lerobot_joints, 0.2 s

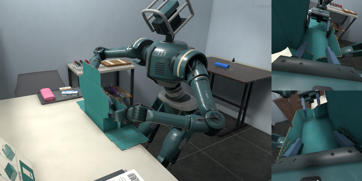R joints 79 52 -106 103 -26 35 -92, 421 -61 849, -3 91 -42, 100 3 0, 109. L joints 32 54 -41 108 -63 57 -66, 415 108 878, 2 -91 -40, -100 -2 -1, 62. Torso joints 319. Base. Camera 848 943 1374, -50 -78 -37, -85 53 3
{"right_j1.pos": 79.2, "right_j2.pos": 52.3, "right_j3.pos": -105.6, "right_j4.pos": 103.0, "right_j5.pos": -25.7, "right_j6.pos": 34.6, "right_j7.pos": -92.0, "right_grip.pos": 99, "left_j1.pos": 32.3, "left_j2.pos": 53.7, "left_j3.pos": -41.2, "left_j4.pos": 107.9, "left_j5.pos": -63.1, "left_j6.pos": 57.4, "left_j7.pos": -65.5, "left_grip.pos": 57, "t1.pos": 319.3, "forward.pos": 0.0, "left.pos": 0.0, "turn_left.pos": 0.0}

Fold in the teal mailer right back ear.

{"right_j1.pos": 78.4, "right_j2.pos": 57.7, "right_j3.pos": -103.9, "right_j4.pos": 101.5, "right_j5.pos": -25.1, "right_j6.pos": 41.5, "right_j7.pos": -94.3, "right_grip.pos": 90, "left_j1.pos": 31.7, "left_j2.pos": 53.2, "left_j3.pos": -42.2, "left_j4.pos": 106.8, "left_j5.pos": -64.1, "left_j6.pos": 57.3, "left_j7.pos": -65.8, "left_grip.pos": 60, "t1.pos": 318.1, "forward.pos": 0.1, "left.pos": 0.0, "turn_left.pos": 0.0}
